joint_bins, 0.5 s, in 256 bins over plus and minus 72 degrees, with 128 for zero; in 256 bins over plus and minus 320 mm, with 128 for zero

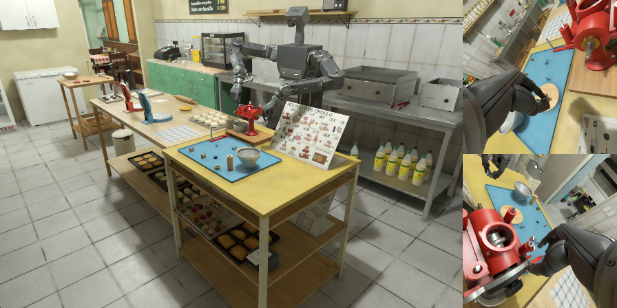R joints 108 27 -125 100 68 -34 57, 561 -42 238, 0 1 -100, 84 54 0, 22, tips 12 15 104, 13 64 105, 6 37 62, -8 34 55, -18 32 50. L joints 67 58 -77 93 81 -47 -6, 570 243 191, -1 0 -100, -78 63 1, 3, tips 14 -28 105, 15 -49 106, 5 -38 52, -9 -36 47, -18 -35 43. Torso joints 895. Base. Camera 1752 1483 765, -54 -73 -42, -80 60 -3

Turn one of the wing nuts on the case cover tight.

128 128 128 129 127 127 129 70 128 128 128 128 128 128 128 128 128 128 128 128 128 128 128 128 128 128 128 128 128 128 0 128 128 128 128 128 128 128 128 128 128 128 128 128 128 128 128 128 128 128
